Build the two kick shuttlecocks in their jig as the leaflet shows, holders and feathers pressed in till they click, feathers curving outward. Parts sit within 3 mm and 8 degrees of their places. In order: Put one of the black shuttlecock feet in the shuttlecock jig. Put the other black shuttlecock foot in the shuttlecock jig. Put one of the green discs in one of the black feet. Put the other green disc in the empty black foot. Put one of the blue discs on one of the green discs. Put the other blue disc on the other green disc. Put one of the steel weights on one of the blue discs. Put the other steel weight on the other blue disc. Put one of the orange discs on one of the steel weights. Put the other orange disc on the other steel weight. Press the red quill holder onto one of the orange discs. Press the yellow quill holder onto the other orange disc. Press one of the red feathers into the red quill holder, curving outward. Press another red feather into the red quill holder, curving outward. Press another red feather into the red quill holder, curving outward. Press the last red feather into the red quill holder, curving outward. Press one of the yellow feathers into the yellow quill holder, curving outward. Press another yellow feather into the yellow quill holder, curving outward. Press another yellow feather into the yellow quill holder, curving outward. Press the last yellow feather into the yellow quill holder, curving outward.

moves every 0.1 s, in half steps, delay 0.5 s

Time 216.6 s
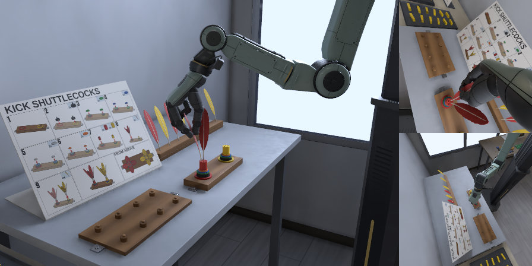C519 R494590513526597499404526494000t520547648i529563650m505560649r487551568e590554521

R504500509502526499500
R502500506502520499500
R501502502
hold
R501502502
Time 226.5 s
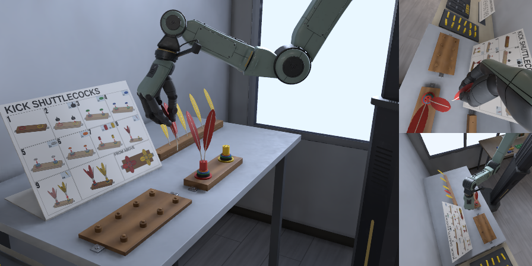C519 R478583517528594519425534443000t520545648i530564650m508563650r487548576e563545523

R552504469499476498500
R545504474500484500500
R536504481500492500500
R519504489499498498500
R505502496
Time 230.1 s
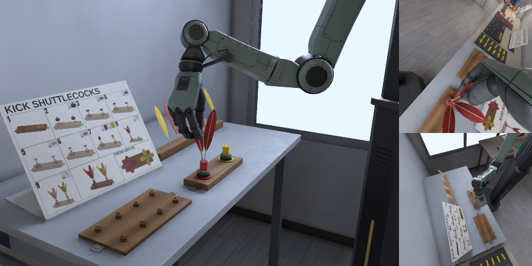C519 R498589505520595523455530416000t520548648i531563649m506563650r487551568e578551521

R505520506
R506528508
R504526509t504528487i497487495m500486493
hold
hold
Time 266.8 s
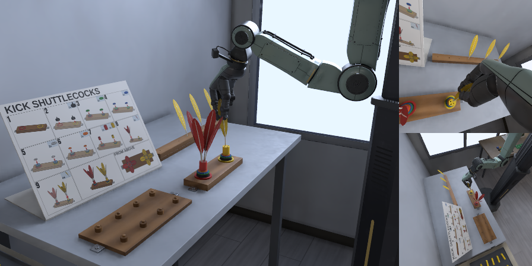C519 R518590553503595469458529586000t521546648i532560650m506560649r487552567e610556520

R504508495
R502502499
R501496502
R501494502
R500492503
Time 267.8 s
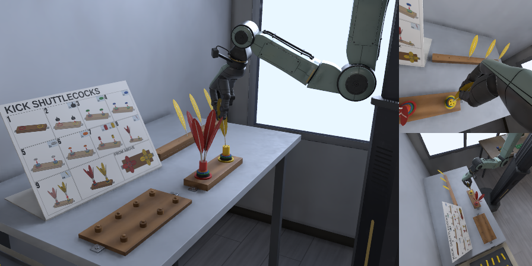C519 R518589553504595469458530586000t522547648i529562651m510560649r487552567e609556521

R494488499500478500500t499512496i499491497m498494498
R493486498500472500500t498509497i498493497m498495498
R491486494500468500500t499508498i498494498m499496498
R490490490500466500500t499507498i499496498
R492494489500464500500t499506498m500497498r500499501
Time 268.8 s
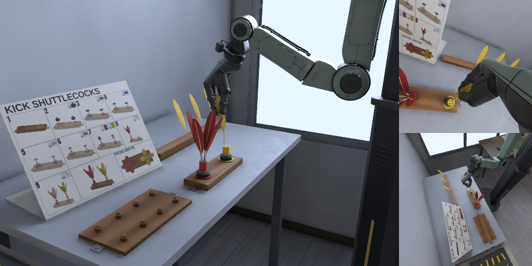C519 R516585552513595472436530570000t521545649i531561650m508561650r487552567e606556522

R494500489499464498500t499504499
R494500489497466500500r500500502
R493498488498466501500
R493498488500464500500
R496500488500464500500
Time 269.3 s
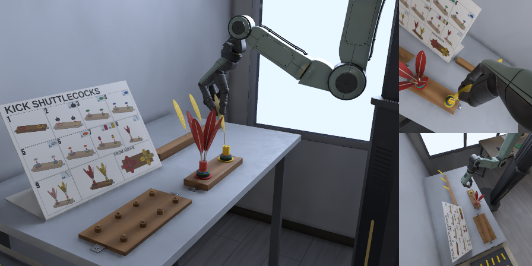C519 R515585549522595478414530541000t521544649i531561651m509561650r487550572e603555523

R496500488498466501500
R495500486497466500500
R494500489499464498500r500499501
R494500489500464500500
R496498488500466500500
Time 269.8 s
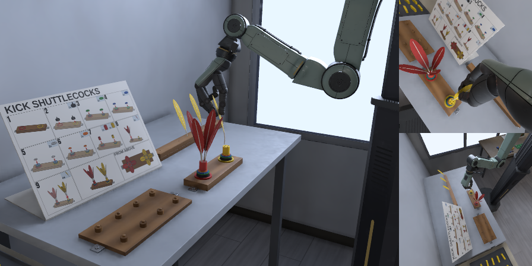C519 R514585546528595486406530513000t521544649i531561651m508561650r487550574e599555525

R496500488500468500500
R497500490498472501500
R497498492499478498500
R498498494499486498500
R499500498500492500500
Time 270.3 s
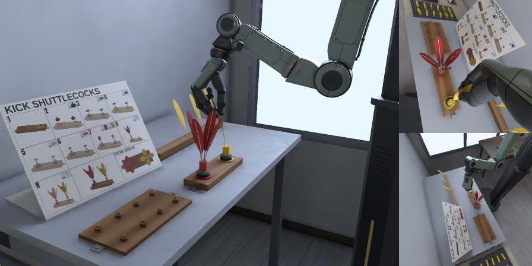C519 R512585543532595496407530480000t521544649i531561651m508561650r487549575e595554526

hold
hold
R500500497504504499500
R500502497509504498500
R500502497509504498500
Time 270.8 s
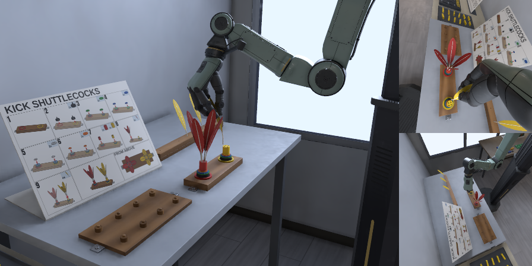C519 R512584541532595503415531458000t521544649i531561651m508561650r487549575e591554528

R498502497509504498500
R499502498507502500500
hold
hold
hold
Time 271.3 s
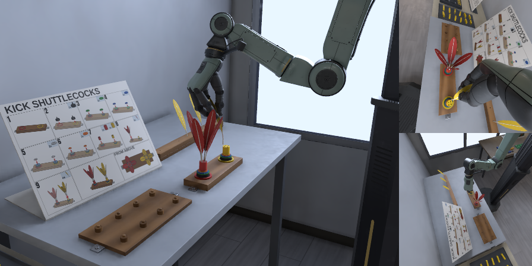C519 R512585541533594507415533459000t521544649i531561651m508561650r487549575e591554527

R506502501
R510504500
R507504500
R503504500
R500506503
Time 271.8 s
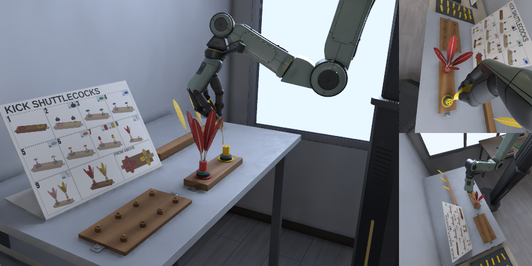C519 R511585541533594511414535462000t521544649i531561651m508561650r487549575e592554526

R500510503
R498512501
R500514500
hold
R502502499
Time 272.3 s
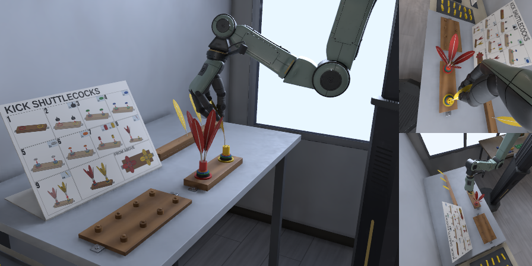C519 R513586541533594511414535462000t521544649i531561651m508561650r487549575e593554526

hold
hold
hold
Rt500507498m499497499
R498500501499500498500t501516494i498492496m499493496r500501499
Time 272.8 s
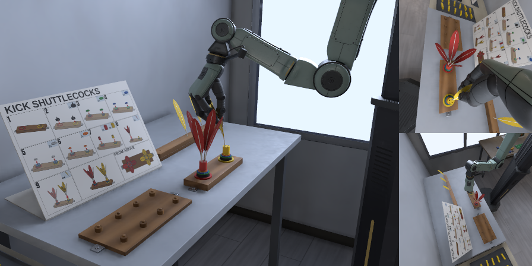C519 R513589541533594511414535462000t521544649i531561651m508561650r487549575e594554526

Rt503527489i497487494m498488493r500501498
Rt503532486i496484493m498485491r500500497
Ri495483493r500501497
Rr500501497
Rm496487492r500501497
Ri494483492m496487493r500501497
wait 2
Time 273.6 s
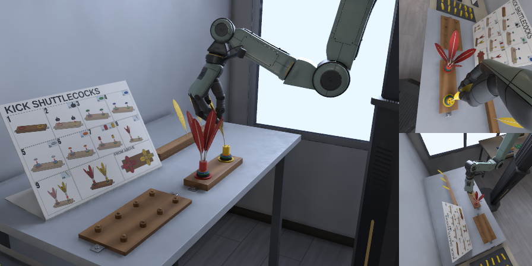C519 R513589541534594510414535462000t522546648i532561650m508561649r487549573e593554526

hold
hold
R503500500501504502500
R503500500504510505500t503531486i491484492m496485491r500501499
R503500500504510505500
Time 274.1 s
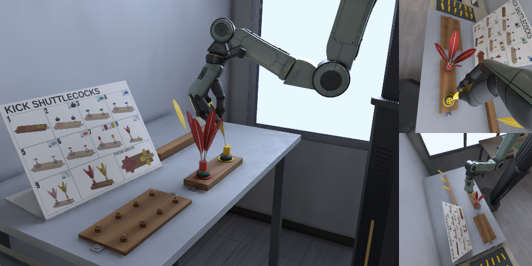C519 R513589541534594510414535462000t522545649i535558650m510561650r487551568e593554526

R502502503504508505500
R505510504
R505516504501502502500t504531486m496486492
R504518502
R508524501
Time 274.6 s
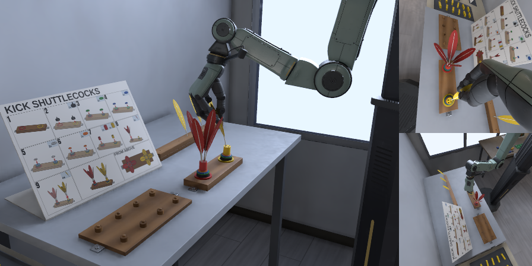C519 R513589541533594510412534466000t522545649i534559650m510561650r487552568e595555525

R510524503t502530487i495486494
R509522506500500497500
R509524506
hold
hold
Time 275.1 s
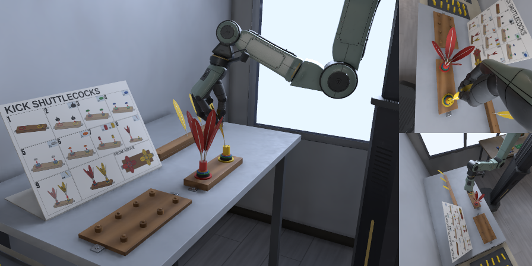C519 R513590542530595511410532470000t522546648i532560650m507561649r487552567e598555524

R507516502
R504508502
R501504502
R500498500
R499496498
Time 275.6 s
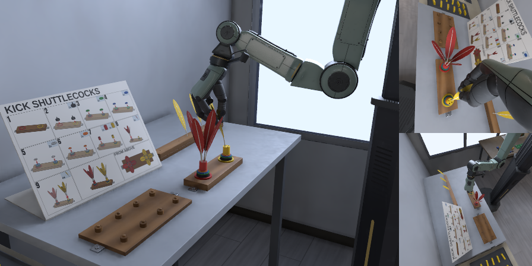C519 R513590542530595511410532470000t521546648i531560650m507560649r487552567e598555524

R499494498
hold
hold
hold
R500498500
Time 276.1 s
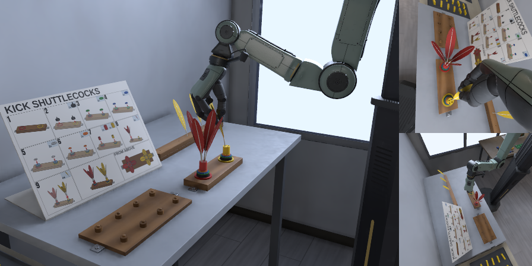C519 R513590542531594511410533470000t521546648i532560650m507561649r487552567e597555524

R500496500
hold
hold
hold
R500496503500506500500t501524491i496488495m500488494
R498492504500514500500t500517494i497491496m501492496
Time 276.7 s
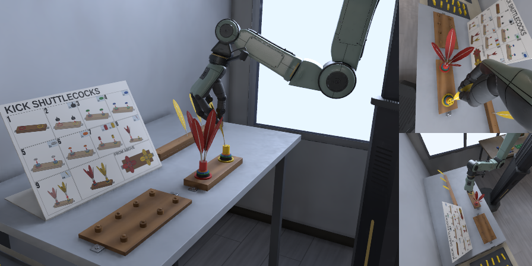C519 R513589542531594511410533470000t521546648i532560650m507561649r487552567e597555524

R498488507500522500500t500513496i497493497m501494497
R496486511500528500500t500510497i498495498m500495498
R482488523500532500500t499508497i499495498m499496498
R465494533500534500500t499507498i499496499m499497498
R445502546498534501500t499506498i499497499r500499501
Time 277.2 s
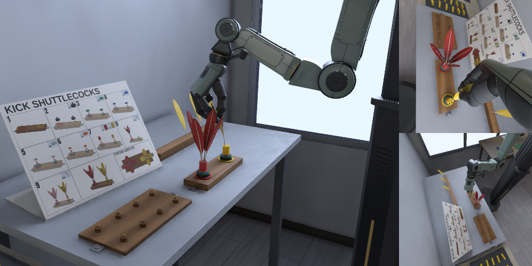C519 R513588542532594509409533475000t521545649i531560650m508561650r487552567e597555525

R432510556498536501500t499505499m500497499r500499502
R427512559498536501500m500498499r500498503
R426510558500534503500t500505499i500498499r500499503
R428510558500534503500r500499503
R430510557500534503500t500504499r500499503
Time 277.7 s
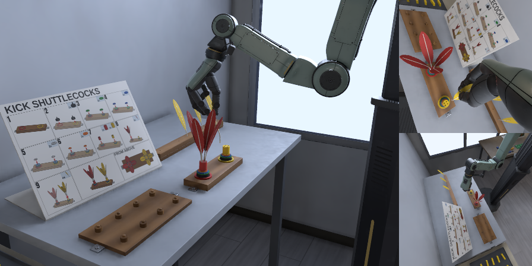C519 R507585548533594499406533500000t521544649i531561651m508561650r487552567e593554526

R430512554501532504500
R434516549502526503500r500500502
R443518540501516502500
R451520531501510502500r500500501
R461520524
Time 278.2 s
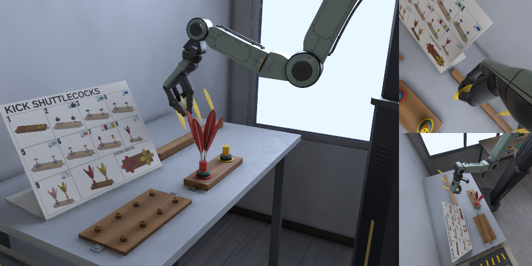C519 R487589563530594486411533531000t521544649i532562650m508561650r487550572e576549534

R470516517
R484510509
Rr500500501
hold
hold
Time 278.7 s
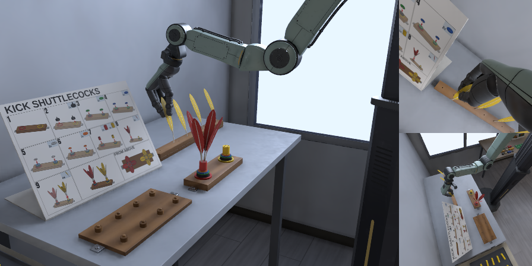C519 R471593575527594481418533547000t521544649i532562650m508561650r487549574e561541541

R501500502
R504502505
R504504505
R502506503
R501506502
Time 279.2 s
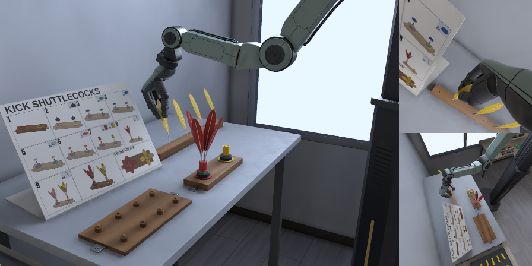C519 R468595576526595481418532547000t521544649i532562650m508561650r487549575e558539543

R500508500
R500512500
R500514500
hold
R500502500
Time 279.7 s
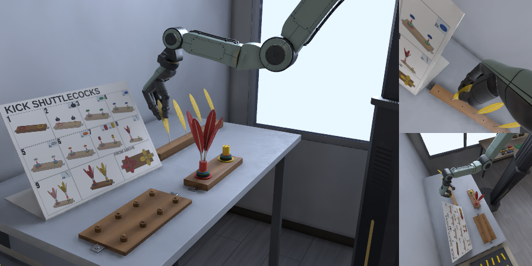C519 R468596577526595481418532547000t521544649i532562650m508561650r487549575e559539543

hold
hold
R500504500
R500508500
R502510499
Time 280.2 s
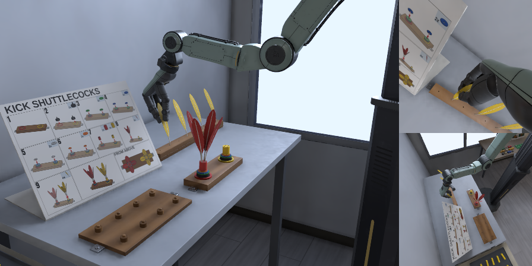C519 R468599577526595481418532547000t521544649i532562650m508561650r487549575e559539543

R502510499
hold
hold
Rt500503499i499498499m500499499
Rt500501500i500499500m500499500
Rt500499500i500501500m500501500
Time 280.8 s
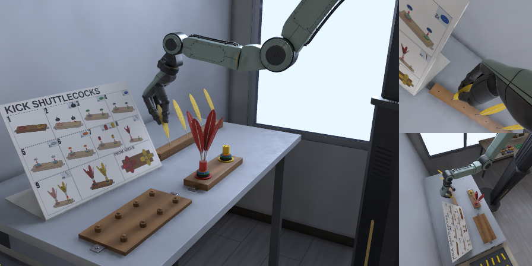C519 R468600577526595481418532547000t521544649i532562650m508561650r487549575e559540543

hold
Rt500499500i500501500m500501500
Rt500499500i500502500m500501500
Rt500497500i500503500m500503500
Rt500494500i500509500m500509500r500500501
Rt499492500i500513501m500512500r500499503
Rt499491500i499512500m500513500r500499503
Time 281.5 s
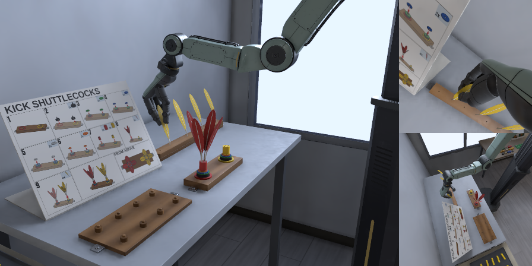C519 R468601577526595481418532547001t521543649i532563650m509562650r487549575e559540543

Ri499508499r500499503
Rt499497499
Rt499500499i500502500r500500501
Rt500502500
hold
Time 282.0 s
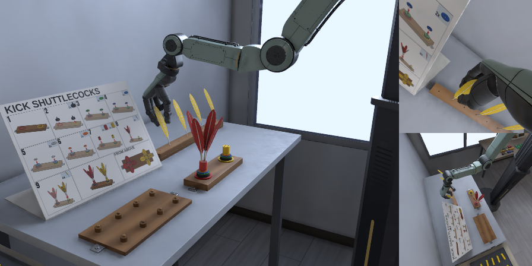C519 R468601577526595481418532547019t520535649i531574651m509573650r487549577e559540543

Rt500501500
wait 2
R498496501
R494482505502500506500
R489466508504500509500
R481444511508500514500
R476426518510500517500
R486426538509502516500
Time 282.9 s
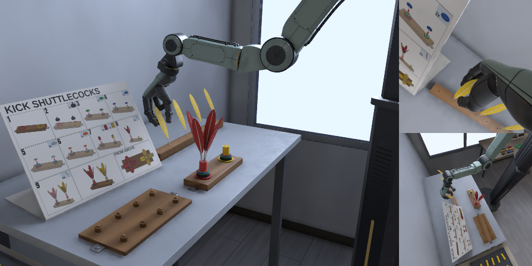C519 R468601577526595482418532547027t520533649i531580650m509579650r487548580e559540543

R500436560507502510500
R520462580502500499500
R537486590496500491500
R543498592493500488500
R543498592495500486500
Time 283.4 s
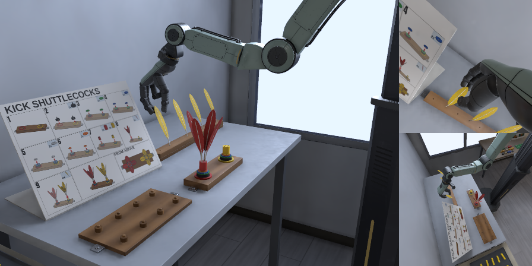C519 R464589580516598487415520548027t520533649i531580650m509579650r487548580e560540542

R543496592495502486500
R543496592496502488500
R543498592496500488500
R544502587496500488500
R544518567497500490500
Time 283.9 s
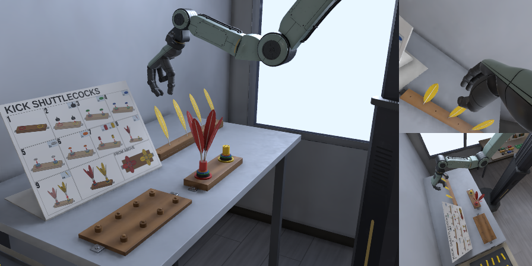C519 R470580602517598487415522549027t520533649i531580650m509579650r487548580e559536553

R543536538498500494500
R536548508500500497500
R532554489
R529558481
R527558483
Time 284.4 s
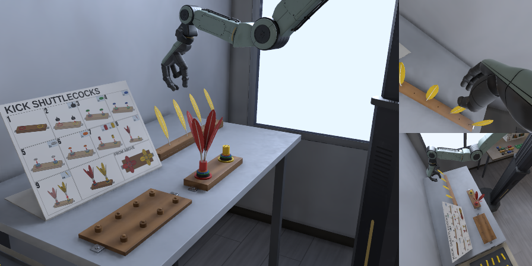C519 R483580627529594482419534548027t520533649i531580650m509579650r487548580e556526569

R522548486
R517536490
R508518494
hold
R500498500
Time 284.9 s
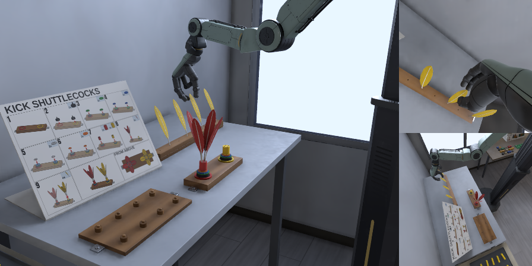C519 R493593629532593481420537548027t520533649i531580650m509579650r487548580e561530569

hold
Rt500501500i500498500m500498500
Rt500505500i500495500m500495500
R500500500i500495500
Rt500504500i500495500m500495500
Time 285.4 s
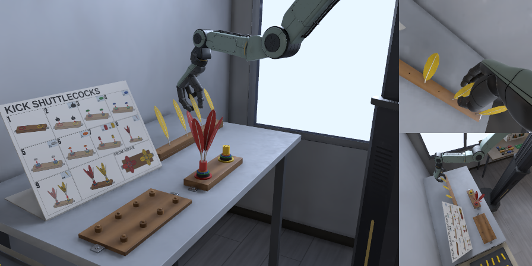C519 R496601627532593481420537548027t520533649i531580650m509579650r487548580e565533566

Rt500504500i500495500m500495500
Rt500504500i500495500m500495500
Rt500504500i500494500m500495500
Rt500504500i500494500m500495500
Rt500504500i500494500m500495500
Rt500504500i500494500m500495500
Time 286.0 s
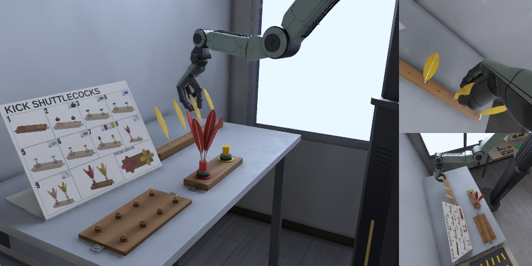C519 R496601627532593481420537548016t520538649i531574650m509573650r487548580e565533566

Rt499504500m500496500
Rt499500500m500499500
Rt500503499i499498499m499499499r500500499
Rr500501497
Rt501505499i500498499m500497499
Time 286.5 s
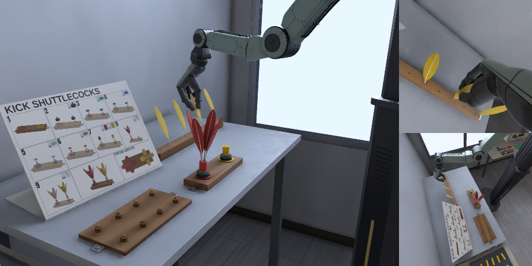C519 R496601627532593481420537548001t520544649i531565650m509565650r487548580e565533566

R500496500r500500498
R500482500
R500466500
R506450498
R514440492
